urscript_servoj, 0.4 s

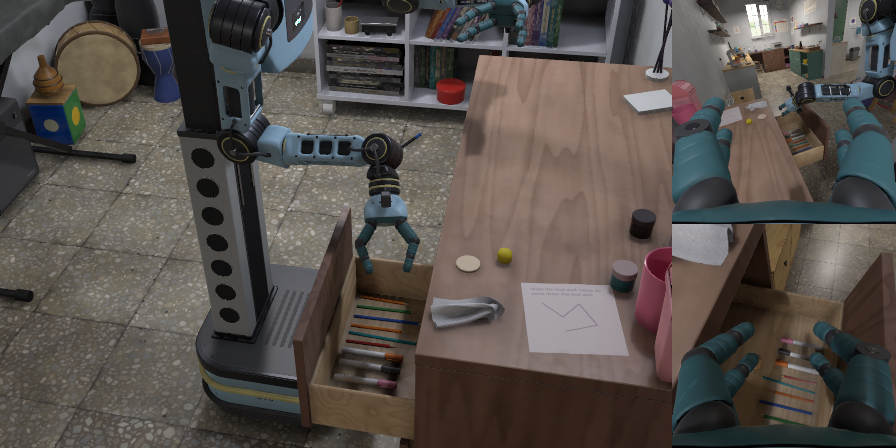R joints -14 -9 6 115 -51 -80 157, 377 -400 252, 18 -72 -67, -97 -24 -1, 57, tips 19 -36 131, 19 37 131, -19 36 131, -19 -36 131. L joints 48 23 -29 67 124 -93 5, 509 59 524, -29 -95 -7, -95 30 -13, 112, tips 19 66 131, 19 -66 131, -19 -66 131, -19 66 131. Torso joints 750. Camera 595 -1553 1279, -21 76 -62, 97 23 -4
servoj([-0.2363, -0.1601, 0.1080, 1.9992, -0.8878, -1.3930, 2.7421]) # right
rq_move(126) # right
set_thumb([0.019, -0.036, 0.131]) # right
set_index([0.019, 0.037, 0.131]) # right
set_middle([-0.019, 0.036, 0.131]) # right
set_ring([-0.019, -0.036, 0.131]) # right
servoj([0.8334, 0.4062, -0.5114, 1.1643, 2.1667, -1.6170, 0.0958]) # left
rq_move(0) # left
set_thumb([0.019, 0.066, 0.131]) # left
set_index([0.019, -0.066, 0.131]) # left
set_middle([-0.019, -0.066, 0.131]) # left
set_ring([-0.019, 0.066, 0.131]) # left
set_torso([0.750])

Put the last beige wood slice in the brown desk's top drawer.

servoj([-0.2951, -0.0965, -0.0053, 2.2362, -0.8946, -1.3727, 2.5560]) # right
rq_move(125) # right
set_index([0.019, 0.036, 0.131]) # right
servoj([0.8324, 0.4069, -0.5116, 1.1656, 2.1660, -1.6158, 0.0956]) # left
